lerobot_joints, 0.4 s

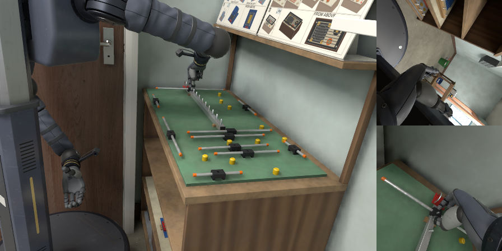R joints 70 31 -85 72 81 -43 -11, 646 -106 843, 1 -1 -100, 66 75 0, 9, tips 15 30 124, 15 64 125, 7 45 63, -10 43 56, -22 42 51. L joints -6 4 -58 42 104 -70 12, 0 -103 621, -67 -57 48, 5 61 79, 96, tips 15 12 123, 21 -106 124, 4 -106 125, -13 -107 122, -28 -104 102. Torso joints 695. Base. Camera -488 -865 1217, 77 51 -38, 58 -81 9
{"right_j1.pos": 70.5, "right_j2.pos": 31.4, "right_j3.pos": -85.5, "right_j4.pos": 72.3, "right_j5.pos": 81.5, "right_j6.pos": -42.9, "right_j7.pos": -10.6, "right_grip.pos": 10, "right_thumb_x.pos": 15.4, "right_thumb_y.pos": 30.3, "right_thumb_z.pos": 124.0, "right_index_x.pos": 15.1, "right_index_y.pos": 64.0, "right_index_z.pos": 125.0, "right_middle_x.pos": 6.7, "right_middle_y.pos": 44.9, "right_middle_z.pos": 62.8, "right_ring_x.pos": -9.7, "right_ring_y.pos": 43.3, "right_ring_z.pos": 55.5, "right_little_x.pos": -22.1, "right_little_y.pos": 42.0, "right_little_z.pos": 51.0, "left_j1.pos": -6.0, "left_j2.pos": 3.6, "left_j3.pos": -57.7, "left_j4.pos": 42.5, "left_j5.pos": 104.4, "left_j6.pos": -69.7, "left_j7.pos": 11.5, "left_grip.pos": 100, "left_thumb_x.pos": 15.0, "left_thumb_y.pos": 12.0, "left_thumb_z.pos": 123.1, "left_index_x.pos": 21.1, "left_index_y.pos": -105.7, "left_index_z.pos": 124.2, "left_middle_x.pos": 4.0, "left_middle_y.pos": -106.2, "left_middle_z.pos": 125.3, "left_ring_x.pos": -12.6, "left_ring_y.pos": -106.9, "left_ring_z.pos": 121.5, "left_little_x.pos": -28.1, "left_little_y.pos": -104.4, "left_little_z.pos": 102.2, "t1.pos": 695.3, "forward.pos": 0.0, "left.pos": 0.0, "turn_left.pos": 0.0}

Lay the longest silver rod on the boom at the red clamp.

{"right_j1.pos": 72.4, "right_j2.pos": 32.1, "right_j3.pos": -86.5, "right_j4.pos": 73.6, "right_j5.pos": 82.3, "right_j6.pos": -43.5, "right_j7.pos": -9.5, "right_grip.pos": 12, "right_thumb_x.pos": 15.5, "right_thumb_y.pos": 29.0, "right_thumb_z.pos": 123.9, "right_index_x.pos": 15.3, "right_index_y.pos": 65.3, "right_index_z.pos": 124.9, "right_middle_x.pos": 6.7, "right_middle_y.pos": 44.9, "right_middle_z.pos": 62.7, "right_ring_x.pos": -9.8, "right_ring_y.pos": 43.5, "right_ring_z.pos": 55.4, "right_little_x.pos": -21.5, "right_little_y.pos": 41.3, "right_little_z.pos": 51.2, "left_j1.pos": -5.9, "left_j2.pos": 3.5, "left_j3.pos": -57.7, "left_j4.pos": 42.4, "left_j5.pos": 104.4, "left_j6.pos": -69.7, "left_j7.pos": 11.5, "left_grip.pos": 100, "left_thumb_x.pos": 15.0, "left_thumb_y.pos": 12.0, "left_thumb_z.pos": 123.1, "left_index_x.pos": 21.1, "left_index_y.pos": -105.6, "left_index_z.pos": 124.2, "left_middle_x.pos": 4.0, "left_middle_y.pos": -106.2, "left_middle_z.pos": 125.3, "left_ring_x.pos": -12.6, "left_ring_y.pos": -106.9, "left_ring_z.pos": 121.5, "left_little_x.pos": -28.1, "left_little_y.pos": -104.4, "left_little_z.pos": 102.2, "t1.pos": 695.5, "forward.pos": 0.1, "left.pos": 0.0, "turn_left.pos": 0.0}
